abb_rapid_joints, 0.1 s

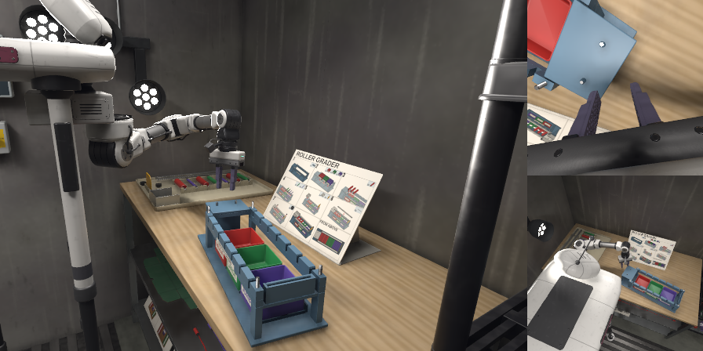R joints -46 94 75 128 72 95 61, 568 -133 174, -9 -8 -99, -57 82 -1, 41. Torso joints 636. Base. Camera 89 -1122 516, 52 81 -27, 85 -53 4
MoveAbsJ [-45.7,94.0,75.1,127.9,72.0,95.3,60.9], vmax, fine, tool0;
g_MoveTo 41.4;
Set_torso [636.4];
Set_base [0.0,0.0,0.0];

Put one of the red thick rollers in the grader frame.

MoveAbsJ [-54.7,92.3,75.0,128.1,72.1,96.9,64.1], vmax, fine, tool0;
Set_base [0.2,0.0,0.0];
